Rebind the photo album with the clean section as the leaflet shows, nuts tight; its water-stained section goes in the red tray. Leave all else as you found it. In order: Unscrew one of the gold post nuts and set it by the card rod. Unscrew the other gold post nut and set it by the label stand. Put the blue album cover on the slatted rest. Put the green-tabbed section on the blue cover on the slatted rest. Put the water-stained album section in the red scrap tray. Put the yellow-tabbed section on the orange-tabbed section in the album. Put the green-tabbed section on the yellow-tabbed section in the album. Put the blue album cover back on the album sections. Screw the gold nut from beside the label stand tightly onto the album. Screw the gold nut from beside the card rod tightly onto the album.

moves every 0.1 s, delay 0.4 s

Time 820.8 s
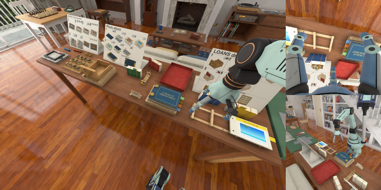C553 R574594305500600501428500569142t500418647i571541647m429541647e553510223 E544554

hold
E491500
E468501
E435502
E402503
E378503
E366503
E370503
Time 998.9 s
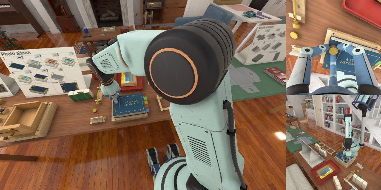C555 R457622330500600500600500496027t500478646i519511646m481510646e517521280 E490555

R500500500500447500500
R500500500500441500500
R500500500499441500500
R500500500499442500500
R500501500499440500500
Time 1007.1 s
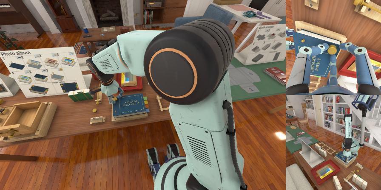C555 R457622330500600501492499600033t500477646i522514647m479512646e517521280 E490555

R500500500500440501500
R500500500499440500500
R500500500499441500500
R500500500500440500500
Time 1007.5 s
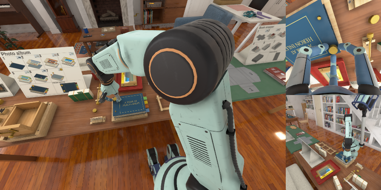C555 R457622330500600500418500557031t500477646i520512646m479512646e517521281 E490555

R500500500500440500500
R500500500500440500500
R500500500499440500500
R500500500499440500500
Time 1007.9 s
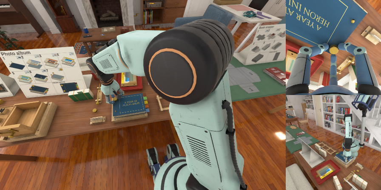C555 R457622330500600500404500471031t500477646i520512646m479512646e517521281 E490555

R500500500500442501500
R500500500500441501500
R500500500500445500500t500504500i497498500m504498500
R500500500500465500500
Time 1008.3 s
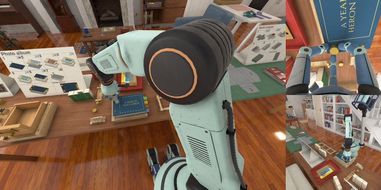C555 R457622330500600500464500407031t500477646i520512646m479512646e517521281 E490555

R500500500500488500500t500504500i497498500m504498500
Rt500504500i496498500m504498500
Rt500504500m500499500
Rt500504501i496498501m499500500
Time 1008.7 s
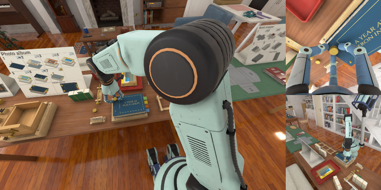C555 R457622330500600500547500412030t500477646i520512646m480512646e517521281 E490555

Rt500502500i501500500
Rt500503498i495497497m507496497
Rt500506496i491495494m513493494
Rt500505497i491495496m511494495
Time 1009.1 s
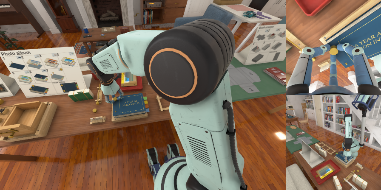C555 R457622330500600500556500417022t500482646i517510647m482510647e517521280 E490555

R500500500500504500500t500506497i491495496m511494495
R500500500500525500500
R500499500500547500500i490496495
R500499500500557500500t500507497i489496495m511493495
R500500500501559500500t500508496i487496494m512492494
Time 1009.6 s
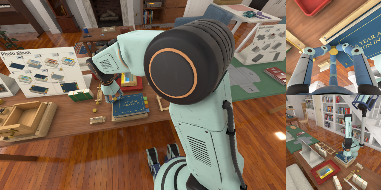C555 R457622330500600500556500417020t500484646i516509646m483509646e517521280 E490555

R499500500501558499500t500509496i485495493m513491493
R499499500500560499500
R499499501500560500500m512491494
R499500501501559500500
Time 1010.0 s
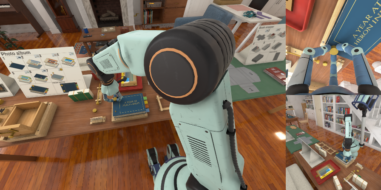C555 R457622330500600500500500400019t500484646i516508646m484510646e517521280 E490555

R499499501501560500500
R499499500500560500500
R499500501500559500500
R499500501500560500500t500510495i485497493m511492494
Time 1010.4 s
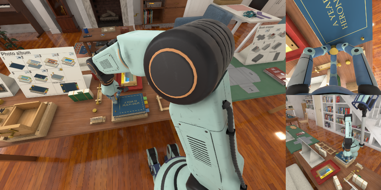C555 R457622330500600500423500436019t500484646i517508646m485509646e517521280 E490555

R499500501500560500500
R499500501500559500500
R500500501501559499500
R500500501501560499500
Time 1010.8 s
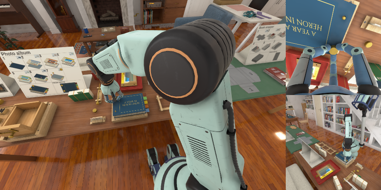C555 R457622330500600500402500519019t500483646i516507646m485509646e517521281 E490555

R500500501500559500500
R500500501500560500500
R500500501500560500500
R500499501501560500500
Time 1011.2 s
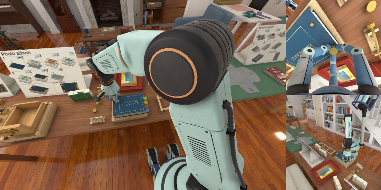C555 R457622330500600500454500589019t500483646i516507646m485509646e517521281 E490555

R500499501501560500500
R500500500501560500500
R501500500500560500500
R501500500500555500500
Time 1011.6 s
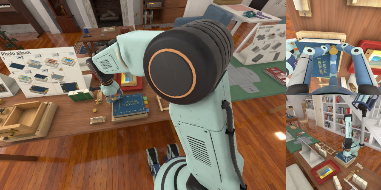C555 R457622330500600500540500592019t500483646i516507646m484509646e517521281 E490555

R500500500500534500500
R500500500500512500500
Ri485497494m511491494
hold
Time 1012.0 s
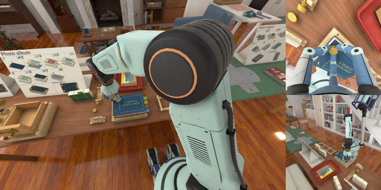C555 R457622330500600500597500525019t500483646i516508646m484509646e517521281 E490555

Rt500508496i489497495m508493495
Rt500503499i496499499m503498499
Rt500499500i501500500m499501500
Rt500497500i503502500m498502500
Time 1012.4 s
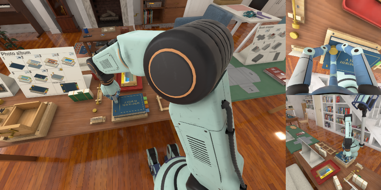C555 R457622330500600500600500495019t500483646i516508646m484509646e517521281 E490555

Rt500495500i504502500m497503500
R500500500
Ri503502500m497502500
Rm498501500
R500500500500496500500i501501500m499500500
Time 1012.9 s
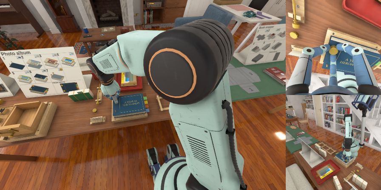C555 R457622330500600500600500496023t500481646i517509646m482510646e517521281 E490555

R500500500500476500500t500499500
R500500500500453500500i500501500
R500500500500443500500t500499500
R500500500500442500500t500499500
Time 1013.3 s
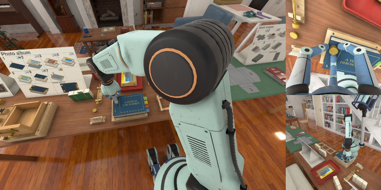C555 R457622330500600500600500496030t500478646i520511646m480512646e517521281 E490555

R500500500499441500500
R500500500499440500500
R500500500499440501500
R500500500500441501500
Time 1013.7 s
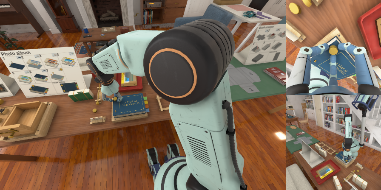C555 R457622330500600500580500560031t500477646i520511646m479512646e517521281 E490555

R500500500500441500500
R500500500499440500500
R500500500499440500500
R500500500500441500500
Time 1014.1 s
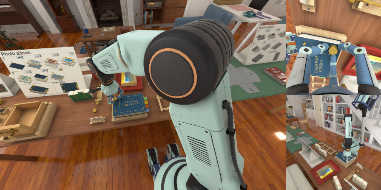C555 R457622330500600500504500600031t500476646i520512646m479512646e517521281 E490555

R500500500500439500500
R500500500500441500500
R500500500499440500500
R500500500499442500500
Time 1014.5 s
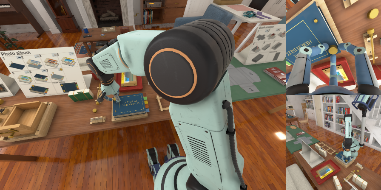C555 R457622330500600500424500565031t500476646i520512646m479512646e517521280 E490555

R500500500500440500500
R500500500500441501500
R500500500499441500500
R500500500500440500500
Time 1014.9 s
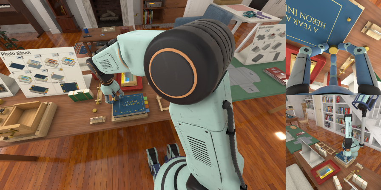C555 R457622330500600500402500481031t500476646i520512646m479512646e517521280 E490555

R500500500500440500500
R500500500500441500500
R500500500499442500500
R500500500499444500500t500504500i497498500m504498500
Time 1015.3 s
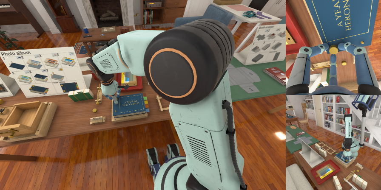C555 R457622330500600500453500412031t500476646i520512646m479512646e517521281 E490555

R500500500500466501500
Rt500499500i497498500
Ri496498500m504498500
R500500500500500500500m504498500
